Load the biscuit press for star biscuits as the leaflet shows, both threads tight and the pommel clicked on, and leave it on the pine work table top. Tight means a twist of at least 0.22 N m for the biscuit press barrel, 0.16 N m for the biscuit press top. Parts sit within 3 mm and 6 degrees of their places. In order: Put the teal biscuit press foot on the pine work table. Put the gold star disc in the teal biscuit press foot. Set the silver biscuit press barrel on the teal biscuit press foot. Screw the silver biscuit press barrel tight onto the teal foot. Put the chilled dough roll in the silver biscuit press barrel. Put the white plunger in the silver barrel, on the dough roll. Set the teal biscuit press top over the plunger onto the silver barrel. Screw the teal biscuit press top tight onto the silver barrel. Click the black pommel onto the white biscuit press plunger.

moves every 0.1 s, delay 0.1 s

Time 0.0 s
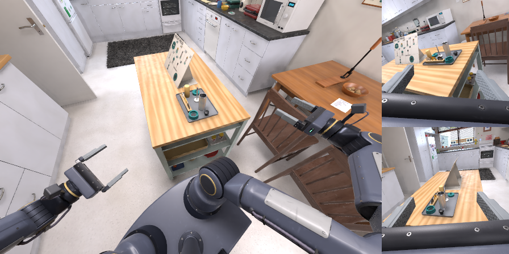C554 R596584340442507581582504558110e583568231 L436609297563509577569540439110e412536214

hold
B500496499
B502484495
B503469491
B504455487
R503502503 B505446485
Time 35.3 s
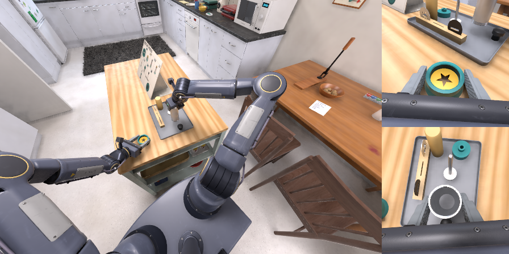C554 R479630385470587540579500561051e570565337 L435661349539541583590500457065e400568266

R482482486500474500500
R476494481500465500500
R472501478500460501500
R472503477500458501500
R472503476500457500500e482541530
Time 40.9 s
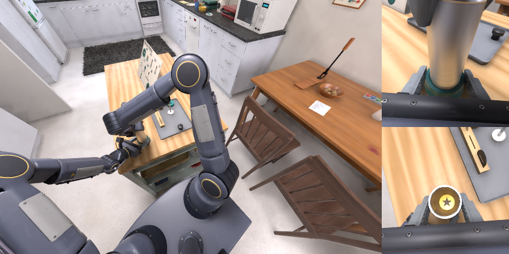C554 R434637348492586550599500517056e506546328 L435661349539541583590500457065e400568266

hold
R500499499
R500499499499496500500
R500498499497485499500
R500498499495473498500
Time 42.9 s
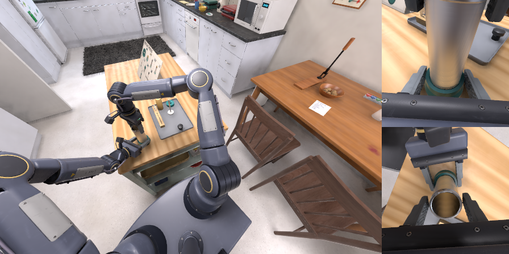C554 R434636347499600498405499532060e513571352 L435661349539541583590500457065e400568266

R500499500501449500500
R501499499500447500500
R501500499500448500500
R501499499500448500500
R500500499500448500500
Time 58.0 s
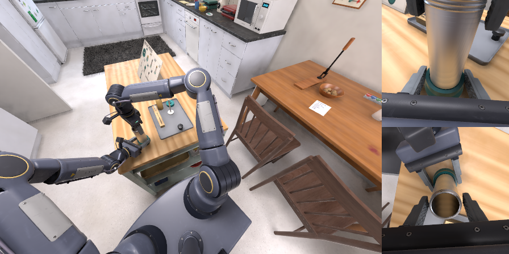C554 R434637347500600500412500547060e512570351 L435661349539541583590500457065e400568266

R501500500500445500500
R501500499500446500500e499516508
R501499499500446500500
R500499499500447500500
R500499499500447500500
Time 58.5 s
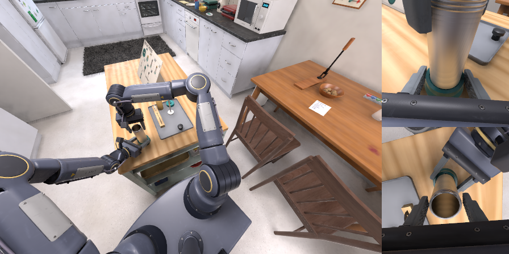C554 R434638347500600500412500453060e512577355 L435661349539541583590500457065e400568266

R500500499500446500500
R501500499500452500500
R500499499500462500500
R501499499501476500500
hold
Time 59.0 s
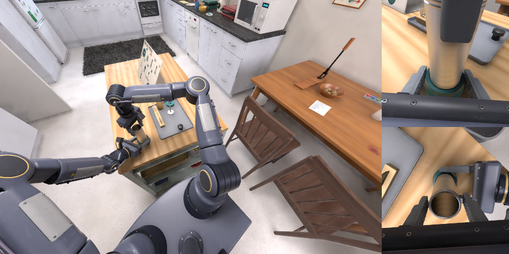C554 R434638347500600500467500406060e512581356 L435661349539541583590500457065e400568266

hold
R500499499
R500499499500500500460
R500499499500500500460
R500499499500500500460
hold
R501500499
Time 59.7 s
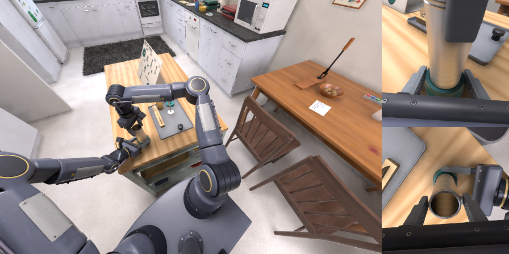C554 R434638347500600500469500405054e512581356 L435661349539541583590500457065e400568266

R501500499500500500490
R501500499500501500490
R501500499500510500490
R500500499500523500500
R500500499500537500500e500498499
R500500499500547500500
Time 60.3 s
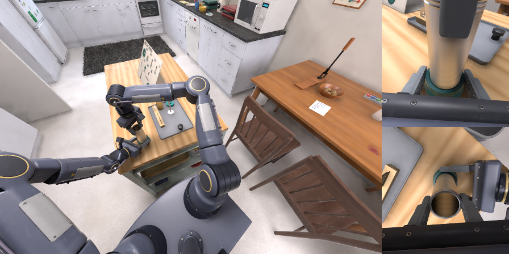C554 R434638347500600500449500414050e512579356 L435661349539541583590500457065e400568266

R501500499500552500500
R501500499500554500500
R500500499500553500500
R500500498500554500500
R500500498500554500500
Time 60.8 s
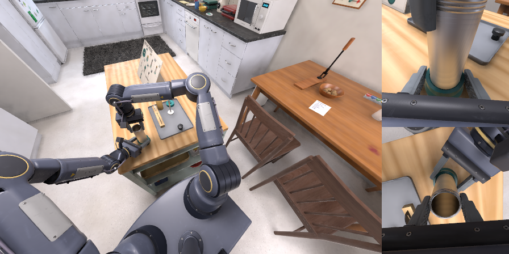C554 R434638347500600500402500480050e512575354 L435661349539541583590500457065e400568266

R500500499500553500500
R500500499500553500500
R500500499500553501500
R500500499500553501500e500493496
R500500499500554500500
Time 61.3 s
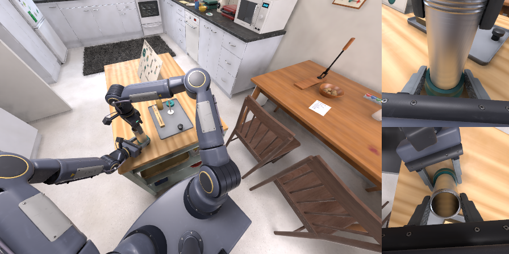C554 R434638347500600500435500576050e512568350 L435661349539541583590500457065e400568266

R500500499500553500500
R500500499500553500500
R500500499500553500500
R500500499500553500500
R500500499500553500500
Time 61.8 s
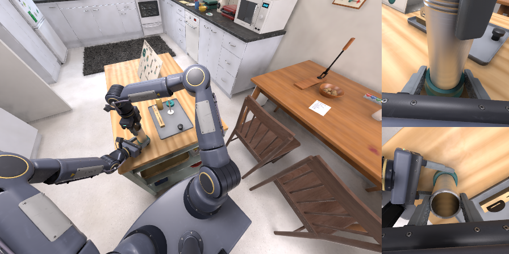C554 R434638347500600500516500599050e511563347 L435661349539541583590500457065e400568266

R500500499500554500500
R500500499500553500500
R500500499500553500500
R500500499500553500500
R501500499500552500500
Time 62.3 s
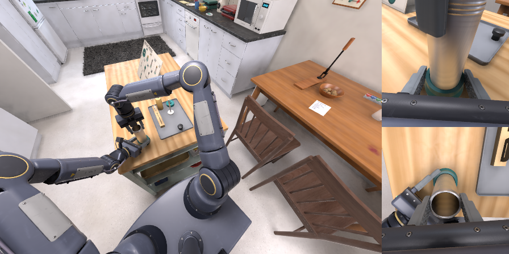C554 R434638347500600500590500544050e509558342 L435661349539541583590500457065e400568266

R501500499500543500500
R500500499500531500500
R500500499500524500500
R500500499500522500500
R501500499500522500500
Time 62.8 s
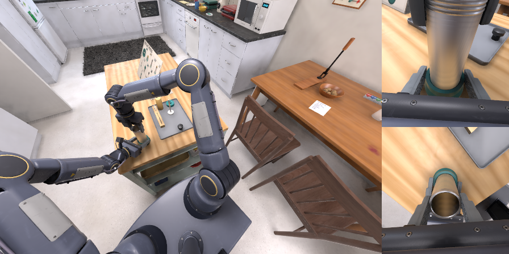C554 R434638347500600500597500476050e508554338 L435661349539541583590500457065e400568266

R501500500500522500500
R500500500500515500500
R500500500500508500500
hold
hold
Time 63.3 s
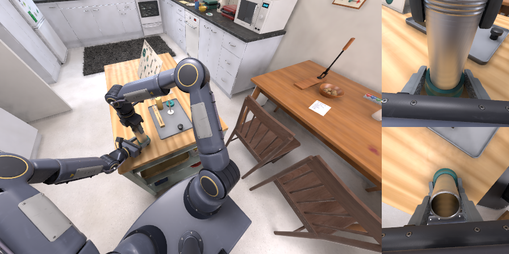C554 R434638347501600500587499451050e507553336 L435661349541541582590500455065e400568266

R500500499501502500515
R500500499501502500514
hold
R500500500
hold
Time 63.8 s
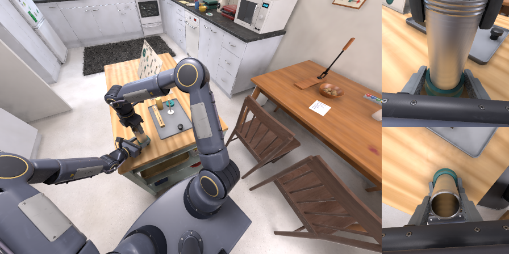C554 R434638347501600500587500450052e507552336 L435661349540541582590500456065e400568266

hold
hold
hold
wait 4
R501493499
R501485500
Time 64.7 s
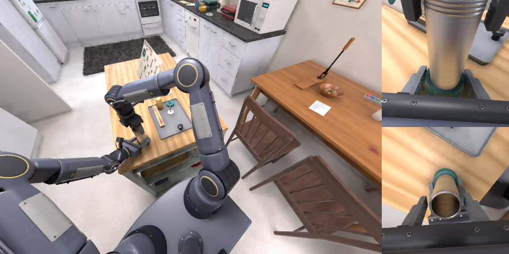C554 R434638347501600500586500449064e507552336 L435661349539541583590500457065e400568266

R501476501500499500500
R502473503501497500496
R505480512503493499500
R508492523505487498500
R512501538508480496506
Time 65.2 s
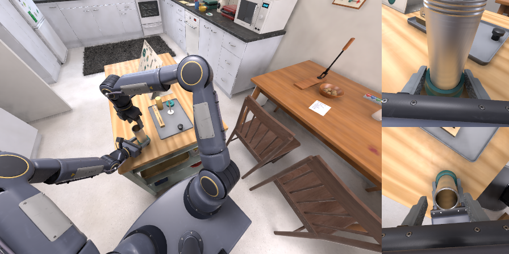C554 R436628352502600504591500458060e509550335 L435661349539541583590500457065e400568266

R515503550511474496500
R517504559514469497500
R517504562515467499500
R516504564516465501500
R515503564516465503500e528509514
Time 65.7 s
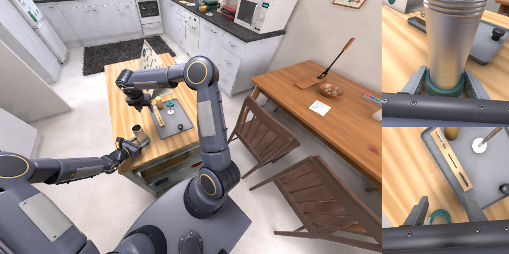C554 R443630378499597525600500504060e514552338 L435661349539541583590500457065e400568266

R515503563515466504500
R513503558514468505500
R511502549512472506500
R508502540509476506500
R505501527506484505500
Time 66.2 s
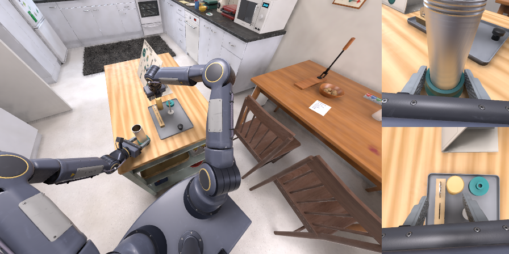C554 R450632408473588539582499557060e529558345 L435661349539541583590500457065e400568266

R503500517504490504500
R501499507
hold
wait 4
R500498498
hold
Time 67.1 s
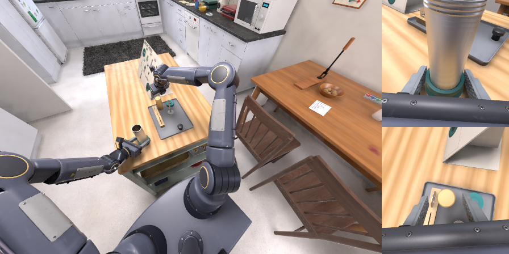C554 R451633414465585539574500567060e534563349 L435661349539541583590500457065e400568266

hold
hold
R499505500500500500491
R498511501
R497517503
R497519503
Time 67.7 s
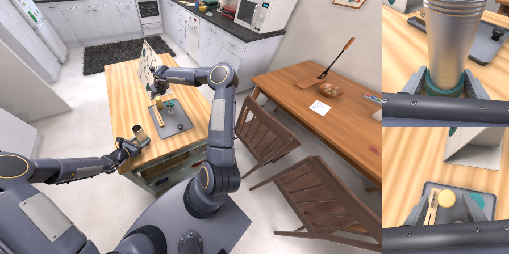C554 R450636415465585539574500567051e533565350 L435661349539541583590500457065e400568266

R497518503
R497515502500499500500
hold
R500502499
hold
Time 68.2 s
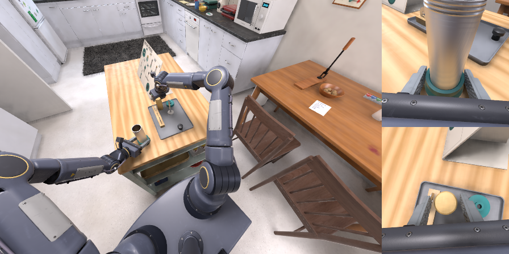C554 R449643416465585538574500568051e532568352 L435661349539541583590500457065e400568266

hold
R500499499500500500496
hold
R500499498501500500496
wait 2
R500498499500500500496
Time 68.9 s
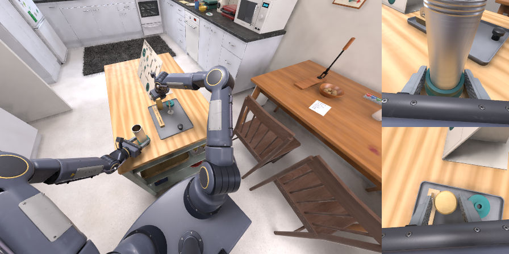C554 R449643416464585539574500568047e532568352 L435661349539541583590500457065e400568266

hold
R500499499500500500496
hold
R500499499500500500496
hold
R500499499500500500496
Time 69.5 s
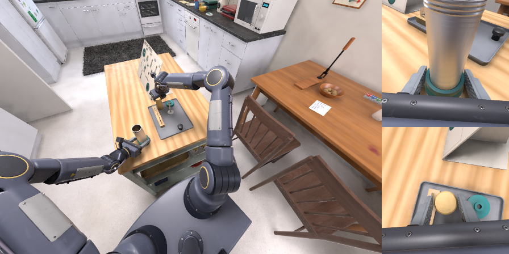C554 R449643416464585539574500568043e532568352 L435661349539541583590500457065e400568266

hold
R500499498500500500496
hold
R500499499500500500496
R500499499500500500505
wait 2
R500491499
R500481499
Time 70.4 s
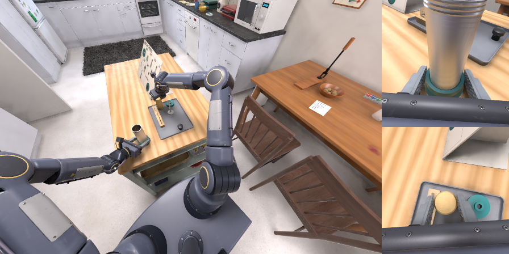C554 R449643416465585539574500568040e532568352 L435661349539541583590500457065e400568266

R500463499
R500450497
R497443487500498500500
R494446475500496500500
R491458458500493500500
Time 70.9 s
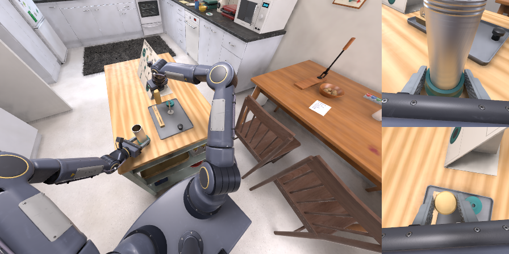C554 R448622413464585538572500569040e534559346 L435661349539541583590500457065e400568266

R488472444500491500500
R485481436500490500500
R484485434500490500500
R484487434500490500500
R485487432500489500500
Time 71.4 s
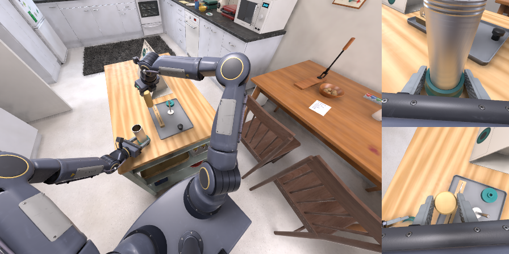C554 R442610387459585533562500578040e538549337 L435661349539541583590500457065e400568266

R486487434500489500500
R486487436500489500500
R487490444499491500500
R490494455499493500500
R494502473500495500500
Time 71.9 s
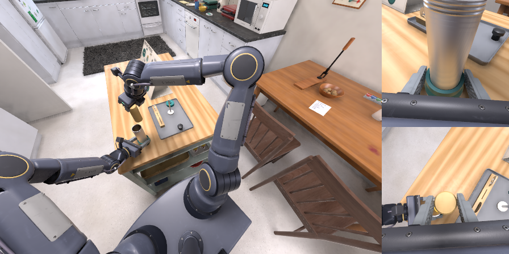C554 R434604353453585524545500589040e538542328 L435661349539541583590500457065e400568266

R497508486
R500508495
hold
hold
hold
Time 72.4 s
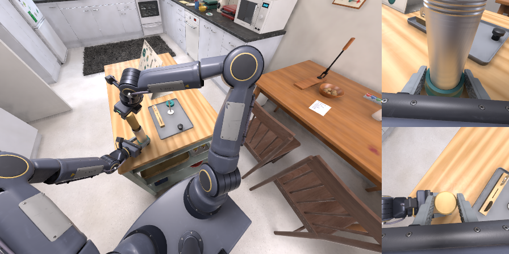C554 R433606347452585523543500590040e537542327 L435661349539541583590500457065e400568266

R500502499
R500507499
R501510499
R501511499
R501516499
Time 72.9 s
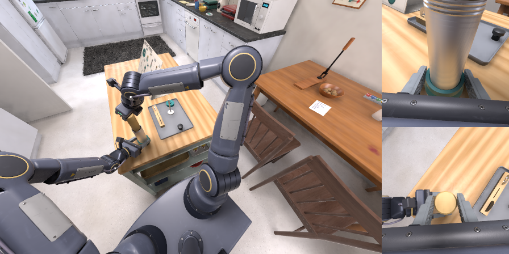C554 R433609348452585523543500590040e537542328 L435661349539541583590500457065e400568266

R501522498
R500528499
R500531499
R501531499
R501526499
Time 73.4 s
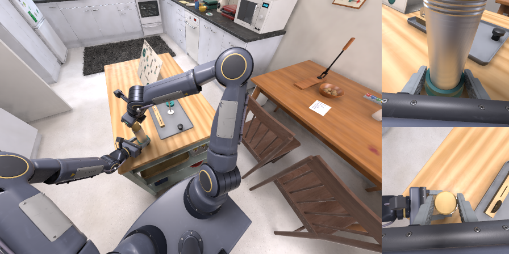C554 R432623348452585523543500590040e534544331 L435661349539541583590500457065e400568266

R501517498
R501510499
R501505499
hold
R500499499
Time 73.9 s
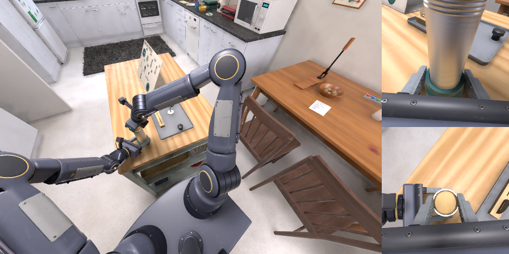C554 R433631347452585523543500590040e531546334 L435661349539541583590500457065e400568266

hold
R500499499500500500515
R501499499500500500512
hold
hold
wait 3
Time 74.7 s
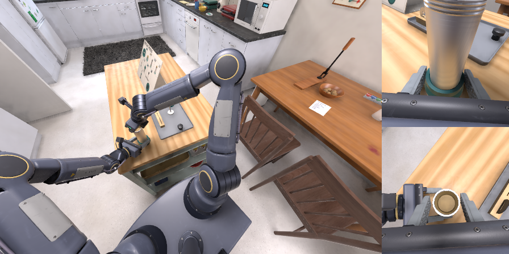C554 R433630347453585523543500590052e531546334 L435661349539541583590500457065e400568266

R500499499
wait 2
R500492499
R501485500
R505483506500502500500
R510486513500504500496
R520492528500507500500
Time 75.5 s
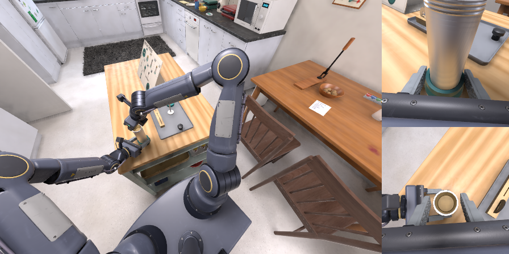C554 R434625349453585523544500590052e534544332 L435661349539541583590500457065e400568266

R528499539499510500496
R535502549499512499500
R537503552500513499496
R538503554500514499500
R538502554500514499496
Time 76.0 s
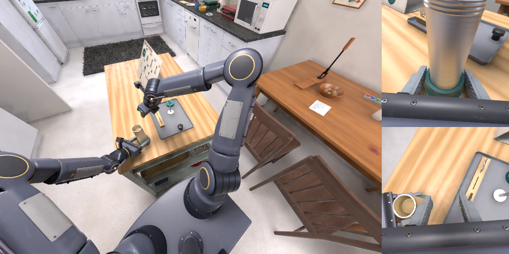C554 R450625372459586531561500579048e543545331 L435661349539541583590500457065e400568266

R539502554500514499505
R538503552500513499505
R532503545500511499505
R526505535500509500505 L500499499
R516508521500506500505
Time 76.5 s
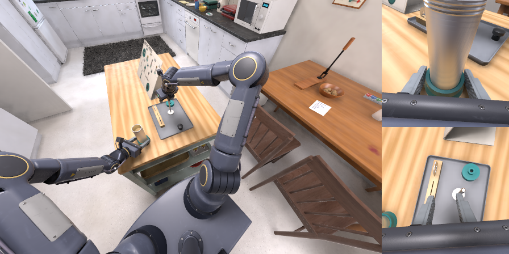C554 R468627398468587538577500564034e547549334 L435661349539541583590500457065e400568266

R507511509500503500506
R502507502
hold
R500499498
hold
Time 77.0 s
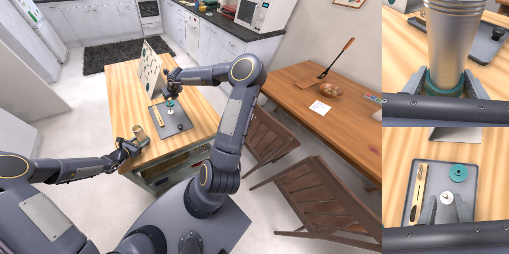C554 R471631403469587539579501561030e547550336 L435661349539541583590500457065e400568266

R500500499500500500496
R499504500
R498510501
R496516503e496511512
R496519503e495512513
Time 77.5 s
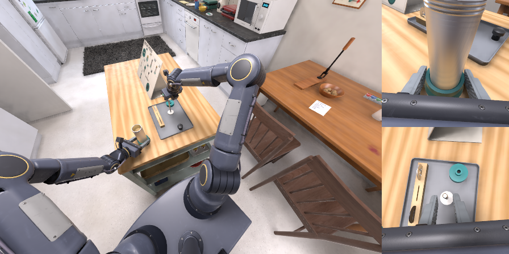C554 R471634403470587539579501561026e546552338 L435661349539541583590500457065e400568266

R497518503e495510511
R497514502e495507508
R498508501e496505506
Re498502503
hold
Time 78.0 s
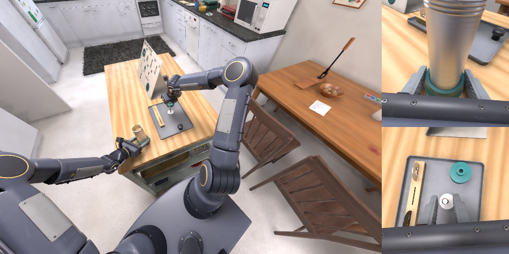C554 R469642405469587539579501561026e545555341 L435661349539541583590500457065e400568266

hold
R500499498500500500474
hold
hold
hold
hold
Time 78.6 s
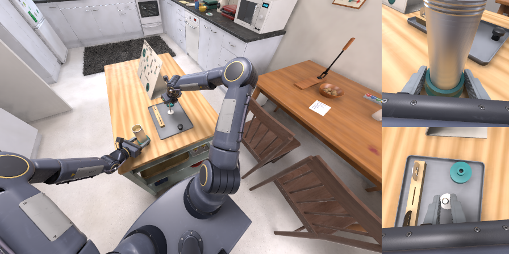C554 R469642405469587539579501561010e544555341 L435662349539541583590500457065e400568266

hold
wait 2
R501491499
R500482499
R498469497501499500500
R495460491501498500500
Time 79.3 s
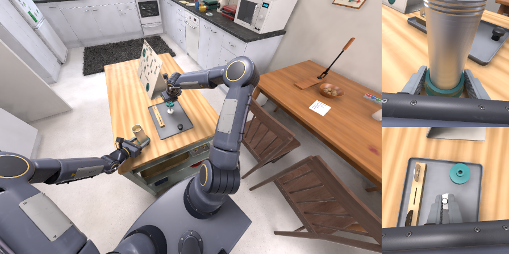C554 R469637405469587539579501561009e545554340 L435662349539541583590500457065e400568266

R487459477500495500500
R477465463500492500500
R470470453500489500500
R467470447500488500500
R467471446500487500500
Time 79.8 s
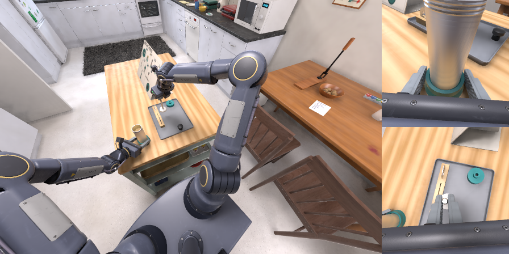C554 R459619389465587535571500571009e546547332 L435662349539541583590500457065e400568266

R468471447500487500500
R467471446500487500500
R469471447500488500500
R470473449500488500500
R471475452500489500500
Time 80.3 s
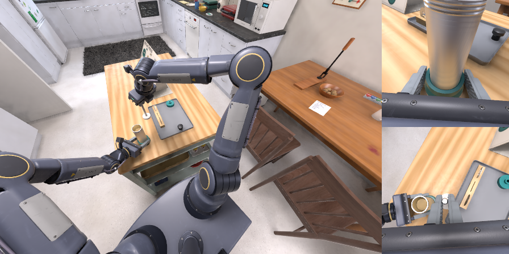C554 R441603359457587526551500586009e541541326 L435662349539541583590500457065e400568266

R478489463500491500500
R484502473500494500500
R491513484500496501500
R496515493
R501510498
